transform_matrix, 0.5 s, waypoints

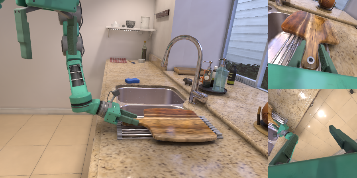R 436 -193 556, 0 0 -100, 0 -100 0, 104. L 478 160 252, 73 59 -34, 63 -78 -1, 41. Base. Camera 807 -457 610, -48 83 -30, 85 52 6
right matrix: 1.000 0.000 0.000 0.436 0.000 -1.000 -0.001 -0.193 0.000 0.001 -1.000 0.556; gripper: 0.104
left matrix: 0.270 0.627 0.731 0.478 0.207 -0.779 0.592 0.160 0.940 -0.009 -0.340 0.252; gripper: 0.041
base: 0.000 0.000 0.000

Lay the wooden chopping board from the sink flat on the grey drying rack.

right matrix: 1.000 0.000 0.000 0.436 0.000 -1.000 0.000 -0.193 0.000 0.000 -1.000 0.557
left matrix: 0.266 0.619 0.739 0.478 0.212 -0.785 0.582 0.159 0.941 0.002 -0.340 0.248; gripper: 0.001
